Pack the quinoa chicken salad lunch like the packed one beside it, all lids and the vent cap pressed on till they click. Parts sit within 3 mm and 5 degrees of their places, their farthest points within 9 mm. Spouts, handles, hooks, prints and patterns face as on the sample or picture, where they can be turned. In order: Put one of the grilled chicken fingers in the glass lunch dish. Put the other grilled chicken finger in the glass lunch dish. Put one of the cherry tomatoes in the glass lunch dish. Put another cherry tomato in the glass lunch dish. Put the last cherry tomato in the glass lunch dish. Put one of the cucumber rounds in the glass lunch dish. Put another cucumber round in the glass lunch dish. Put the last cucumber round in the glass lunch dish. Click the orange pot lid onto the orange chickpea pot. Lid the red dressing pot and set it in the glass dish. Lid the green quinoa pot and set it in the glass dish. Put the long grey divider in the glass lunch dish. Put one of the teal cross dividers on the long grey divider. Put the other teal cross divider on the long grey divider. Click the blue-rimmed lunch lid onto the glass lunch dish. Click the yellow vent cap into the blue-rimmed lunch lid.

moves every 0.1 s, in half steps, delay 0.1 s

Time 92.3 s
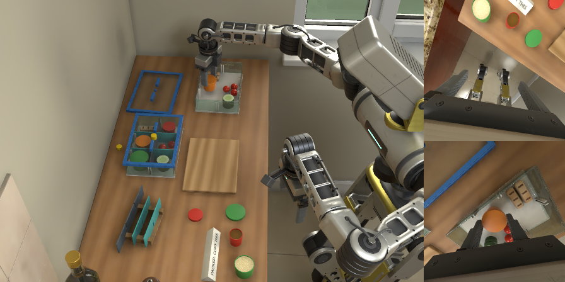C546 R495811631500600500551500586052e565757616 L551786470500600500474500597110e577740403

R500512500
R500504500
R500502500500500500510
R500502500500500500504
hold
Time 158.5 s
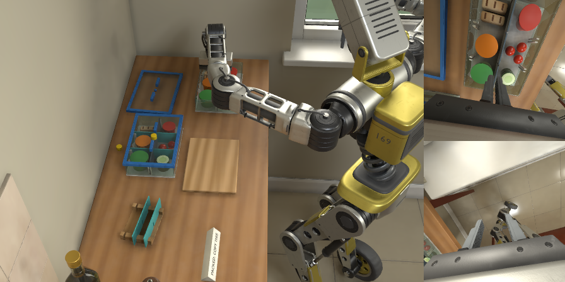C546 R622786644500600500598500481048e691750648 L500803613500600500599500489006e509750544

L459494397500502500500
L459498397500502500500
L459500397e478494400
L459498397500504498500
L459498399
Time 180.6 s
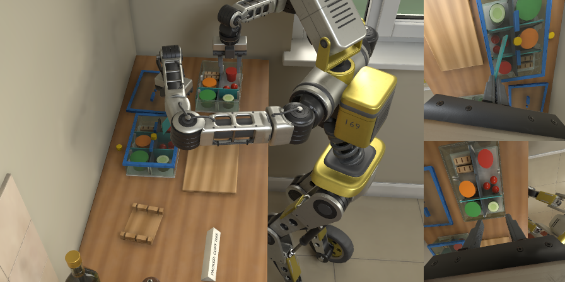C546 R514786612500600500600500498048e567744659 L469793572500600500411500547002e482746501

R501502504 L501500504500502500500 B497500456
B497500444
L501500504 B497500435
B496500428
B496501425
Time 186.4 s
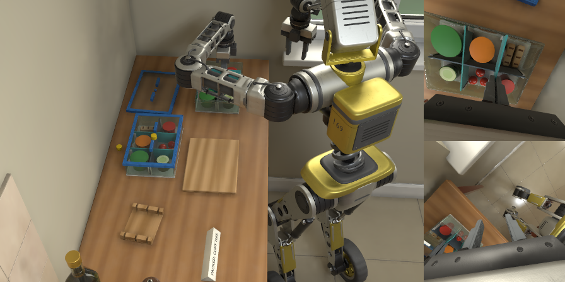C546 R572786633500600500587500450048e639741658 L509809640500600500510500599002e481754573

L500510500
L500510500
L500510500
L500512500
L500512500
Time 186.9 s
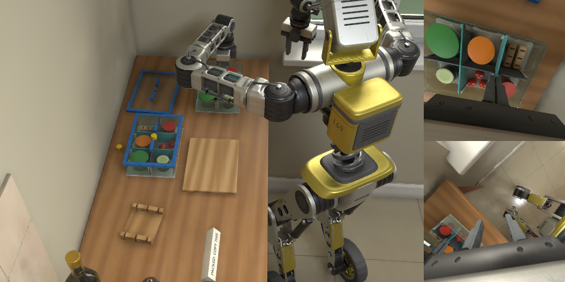C546 R572786633500600500587500450048e639741658 L509811640500600500510500599002e481754573

L500512500
L500510500
L500510500
L500510500
L500512500
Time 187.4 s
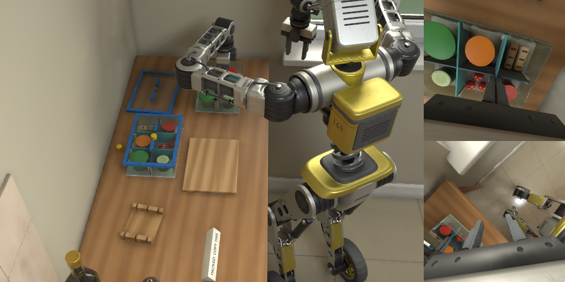C546 R572786633500600500587500450048e639741658 L509815640500600500510500599002e481755573

L500508500
L500504500
L500500500
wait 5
L500500500498500500510
L500500500498500500507
hold
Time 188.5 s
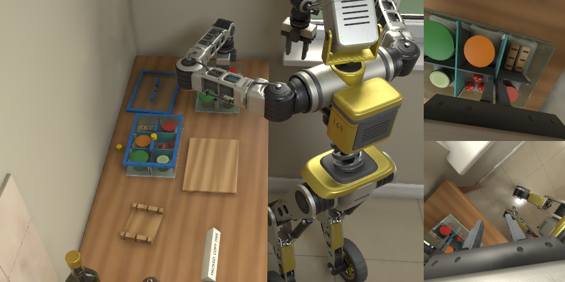C546 R572786633500600500587500450048e639741658 L508816640500600499510501600010e481756573

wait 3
L500488500
L498474500
L496458499
L491450496500502500500
L486460495500510500500
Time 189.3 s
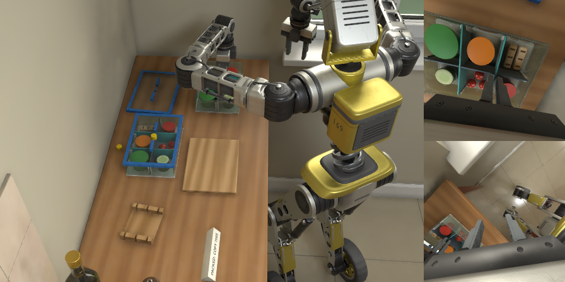C546 R572786633500600500587500450048e639741658 L508811640500600499510501599007e481754573

L478478493500518500500
L465488490500526500500
L452490487500534500518
L445492484500538500500
L443492485500538500500
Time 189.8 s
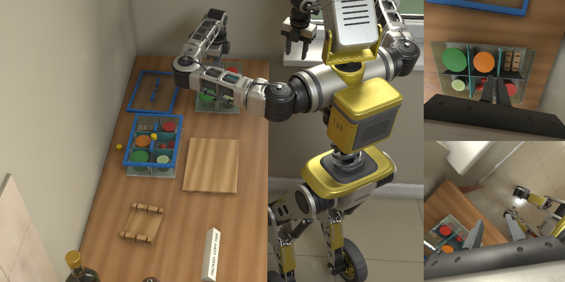C546 R572786633500600500587500450048e639741658 L500804637500600500529500596019e479752569

L445496484500538500500
L445498484500538500500
L444500483500538500500e490496478
L442500483500538500500e490496478
L442502483500536500500e493498479
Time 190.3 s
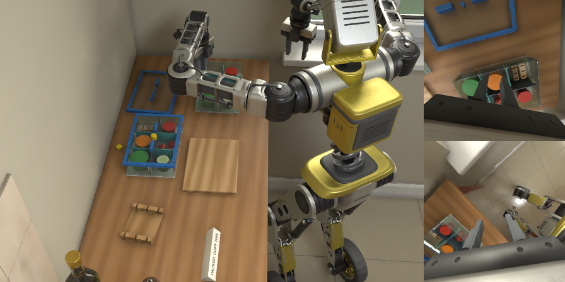C546 R572786633500600500587500450048e639741658 L486803633500600500560500580025e475751562

L442506483500534500500e493502479
L449506486500532500500e494504485
L458506488500532500500e497498488
L456510488500536500500e497498486
L452510487500538500500e497504486
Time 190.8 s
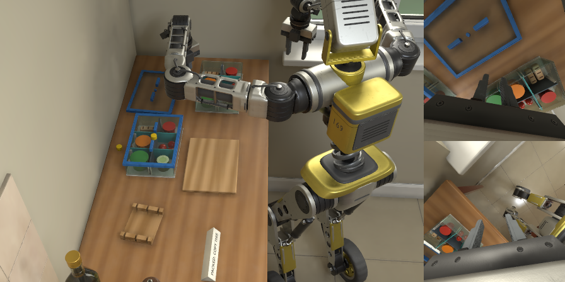C546 R572786633500600500587500450048e639741658 L472804629500600500582500558025e474751557

L447512486500538502500
L445514484500538502500
L445514484500538500500
L445514484500538500500
L447514486500540500500
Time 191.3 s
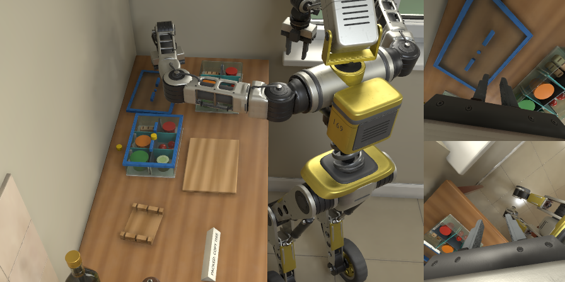C546 R572786633500600500587500450048e639741658 L458808625500600500596500526025e473753555

L447514484500538500500
L449514486500536500500
L454512488500532502500
L467508491500524502500
L480504494500514500500
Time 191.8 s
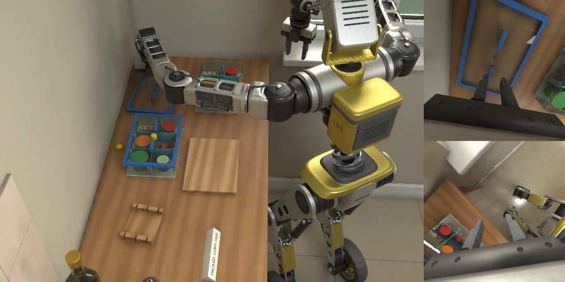C546 R572786633500600500587500450048e639741658 L444811621501600500600499493025e473755555

L491502496500506500500
hold
hold
hold
L503510505500502500500
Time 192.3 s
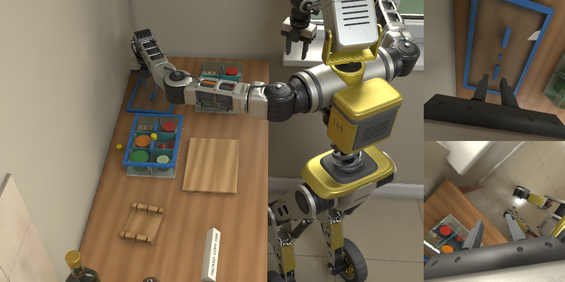C546 R572786633500600500587500450048e639741658 L442812620500600500599500487025e473755556

L505520511
L505532513500502500500
L505538513
L504536507
L501526504
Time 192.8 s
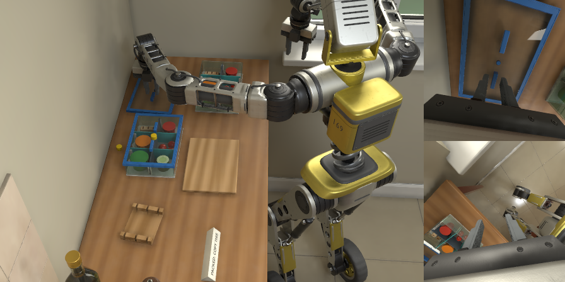C546 R572786633500600500587500450048e639741658 L443819623500600500599500485025e474757558

L500516502
L500510502e502496500
hold
hold
hold
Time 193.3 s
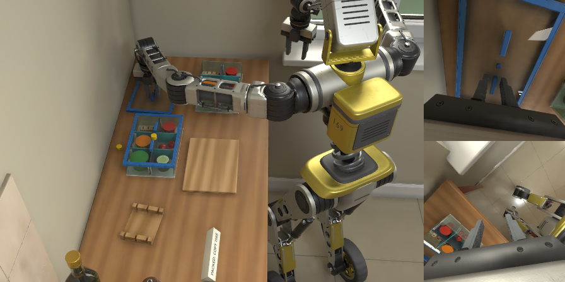C546 R572786633500600500587500450048e639741658 L443822623500600500599500485025e475758559

L500500500500500500474
hold
hold
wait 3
L500488500
L500474500
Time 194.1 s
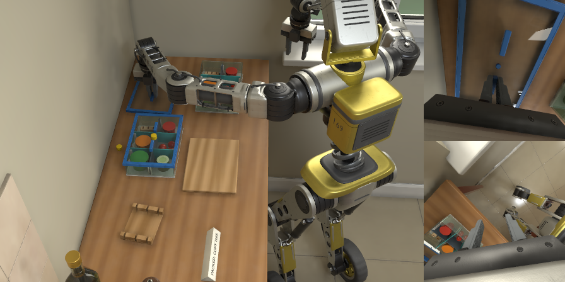C546 R572786633500600500587500450048e639741658 L443822623500600500599500485009e475758559

L500450500
L504430499
L520424499
L543432498
L572460499
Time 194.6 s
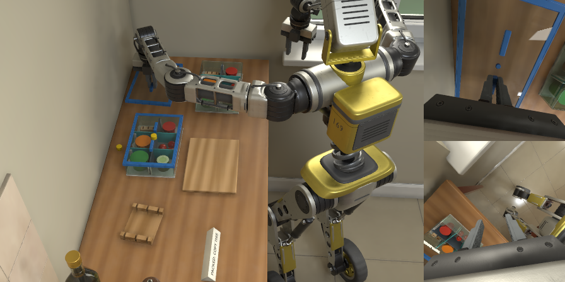C546 R572786633500600500587500450048e639741658 L444809623500600500599500485009e474753557

L592486498500498500500e493492473
L602498498e495494479
L604498497500498498500
L605500499500498498500
L605500499500496498500
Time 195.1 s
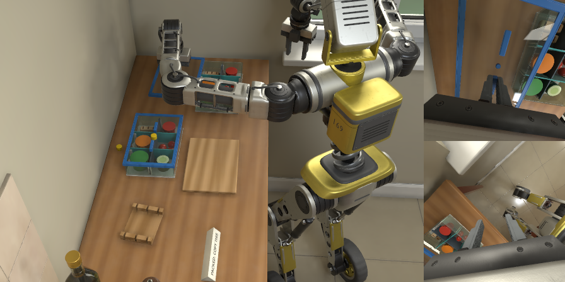C546 R572786633500600500587500450048e639741658 L468803623499600500599501487009e472751551

L605500499
L603498500
L594498498500498500500e505496519
L582500499e505496519
L557500499e504498516
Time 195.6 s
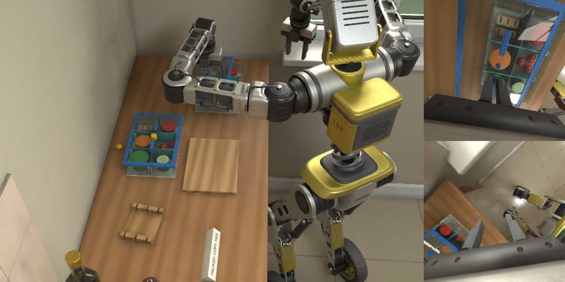C546 R572786633500600500587500450048e639741658 L492803623500600500599500489009e473751554

L535500500500500498500e505498513
L515498501
hold
hold
L500500500
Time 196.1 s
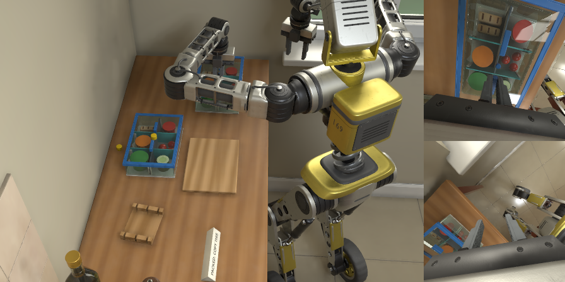C546 R572786633500600500587500450048e639741658 L503803622500600500599500490009e474751557

hold
L500502502
L501502504
L501506504
L500508502502498500500
L500510500
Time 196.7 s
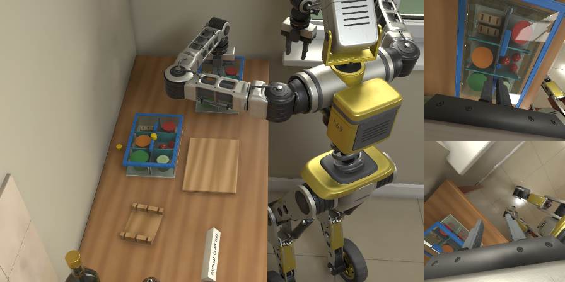C546 R572786633500600500587500450048e639741658 L503804623500600500599500489009e474751557

L500510498
L500510500
L500510500
L500510500
L500510500
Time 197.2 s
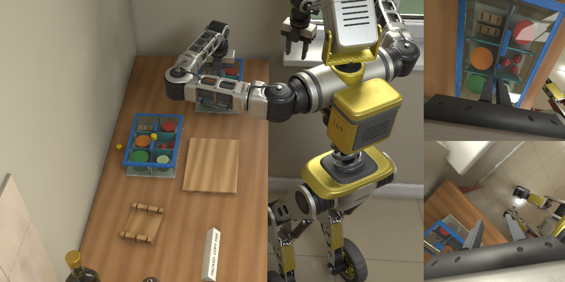C546 R572786633500600500587500450048e639741658 L503807623500600501600500490009e474752557

L500510500
L500508500
L500504500
hold
hold
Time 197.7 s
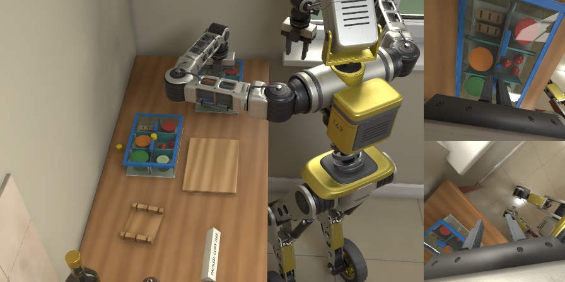C546 R572786633500600500587500450048e639741658 L503809623500600500600500490009e474753557

L500506500
L500512500
L500516500
L500520500
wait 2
L500524500
L500528500
L500530500
L500534500
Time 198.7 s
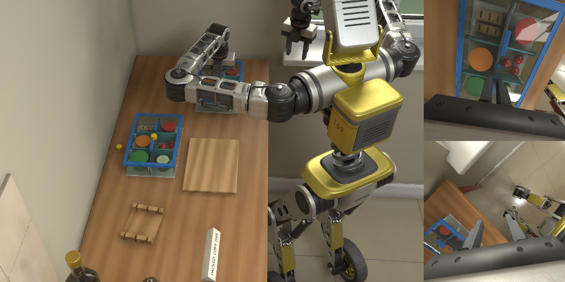C546 R572786632500600500587500450048e639741658 L503809623500600501600500490009e474753557

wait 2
L500538500
L500544500
L500544500
L500544500
hold
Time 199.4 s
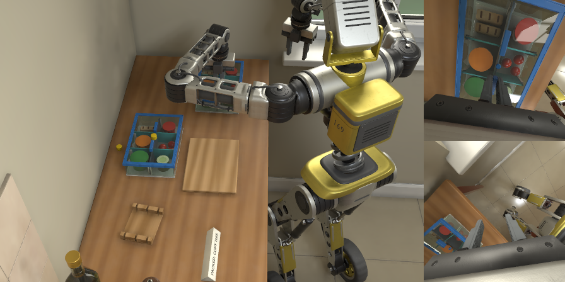C546 R572785632500600501587500450048e639741658 L503809623499600502600501490009e474754557

hold
L500520500
L500500500
L500496500
L500494500
hold
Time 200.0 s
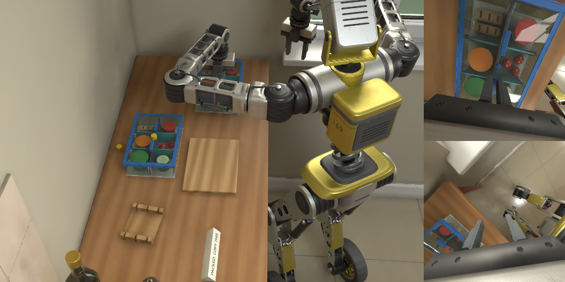C546 R572786633500600500587500450048e639741658 L503809623500600501600500490009e474754556

hold
L500500500500500500500
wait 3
L500500500500500500510
L500500500500500500509
hold
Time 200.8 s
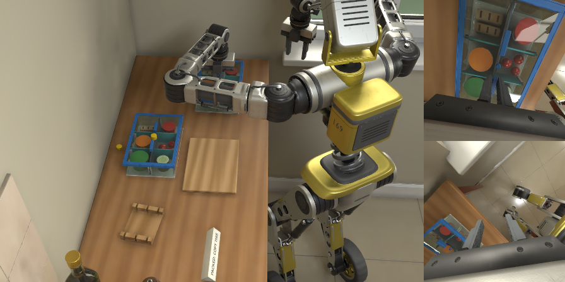C546 R572786633500600500587500450048e639741658 L503809623500600502600500490019e474754556

hold
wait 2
L500486500498500500500
L500472498
L495462495
L485464489500496500500
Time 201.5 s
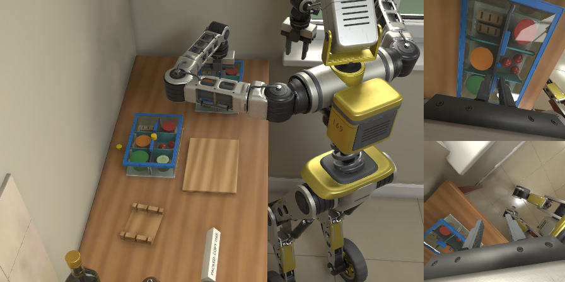C546 R572786633500600500587500450048e639741658 L503806623500600501600500490018e474753557

L467478475498488500500
L449492461498480500514
L434498448500474500500
L421498439500472500500
L416498434500470500500
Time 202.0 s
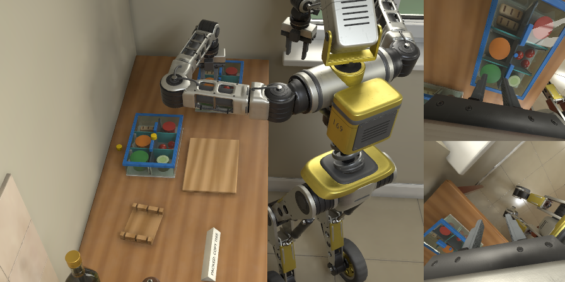C546 R572786633500600500587500450048e639741658 L495801616500600500600500501031e471752546

L414498432500470500500
L414498432500470500500
L414500432500468500500
L416500434498468500500
L416498434498470500500
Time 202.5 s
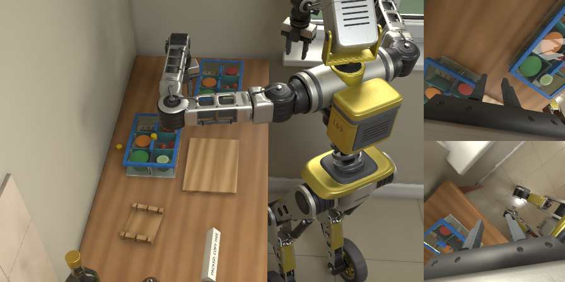C546 R572786633500600500587500450048e639741658 L471801597500600501595500531032e471752525

L417498436500470500500
L422498441500472500500
L442500454500478500500
L457500467500482502500
L455500466499484502500
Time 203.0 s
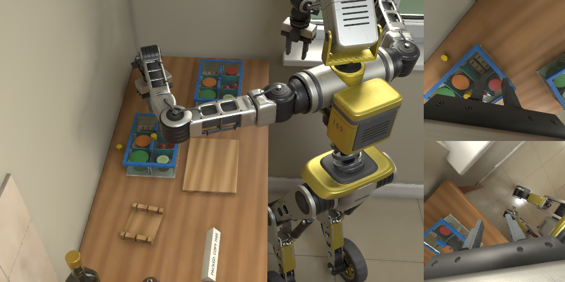C546 R572786633500600500587500450048e639741658 L452800582501600500585499553032e474752513

L445500458498482500500
L444504456500482500500
L445508458500480500500
L437514451500476500500
L429520443500472500500
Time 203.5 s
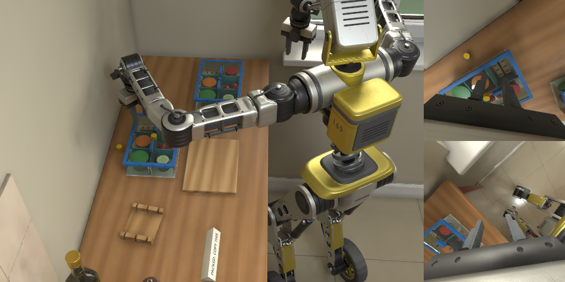C546 R572786633500600500587500450048e639741658 L437801571500600500574500567032e475753510

L428522441500472502500
L436524450499474502500
L455534466498478500500
L473546482500480500500
L488544493500486502500
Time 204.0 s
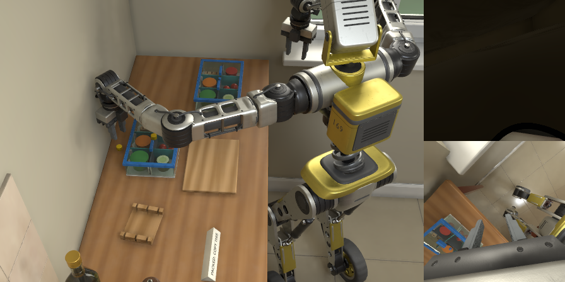C546 R572786633500600500587500450048e639741658 L420808557500600500556500583032e475753510

L495536495500490500500
L498522499
L498512499
hold
hold
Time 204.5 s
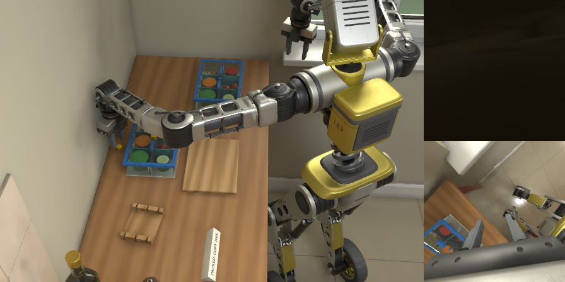C546 R572786633500600500587500450048e639741658 L419814556498600500549501587032e475754510

L498512507
L498524511
L498538517
L498544517498500492500
L497542513
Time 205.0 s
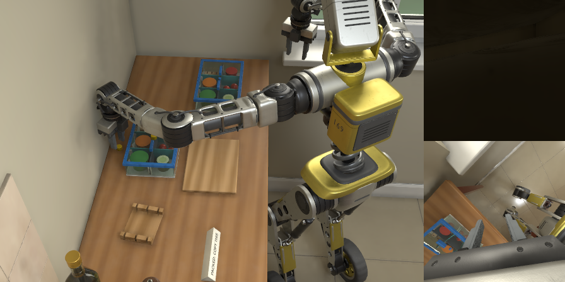C546 R572786633500600500587500450048e639741658 L419818558497600500549501587032e475754511

L496534507
L497528503
L496520501
hold
L496510501498500492475
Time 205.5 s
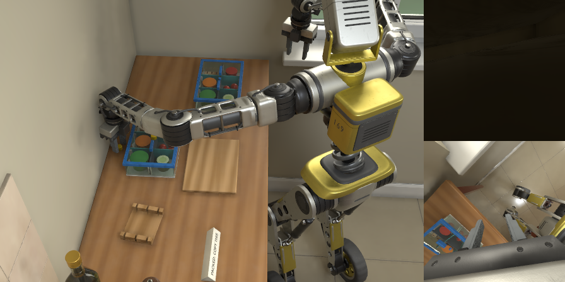C546 R572786633500600500587500450048e639741658 L419824559497600500549501587032e474756513

hold
hold
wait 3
L496496499
L496478501
L500444508501504494500
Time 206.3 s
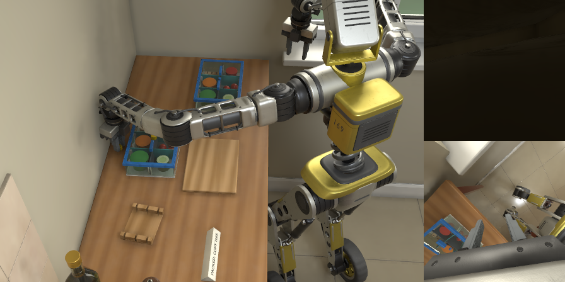C546 R572786633500600500587500450048e639741658 L419824559498600500549501587018e474756513

L507412519503508497500
L531410536501510498500
L558434554499514496500
L578460566500514498500
L585482572500514498500
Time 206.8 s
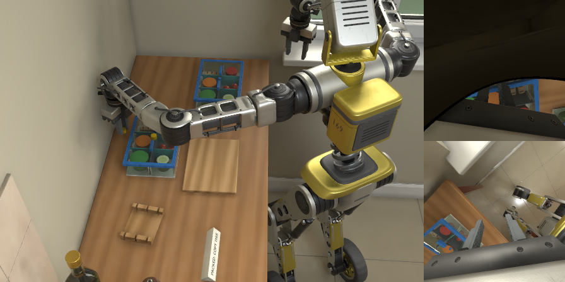C546 R572786633500600500587500450048e638741658 L426807566501600500555499583018e474754513

L590492573500514498500
L590494575501514498500
L588494573501512498500
L588494573500512498500e489500540
L588494573500512498500e490498546
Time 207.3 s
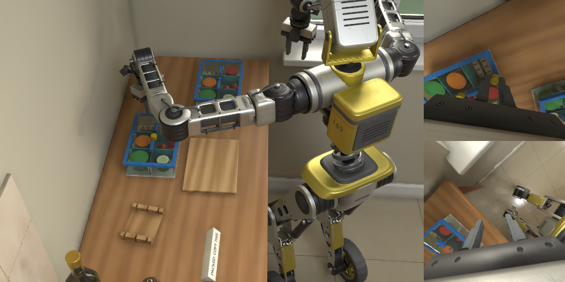C546 R572786633500600500587500450048e638741658 L449804585502600500565499576018e473754518

L588492573501512498500e492498551
L589494571501512498500
L588494573500514500500
L588494573500514500500
L588494573500512498500
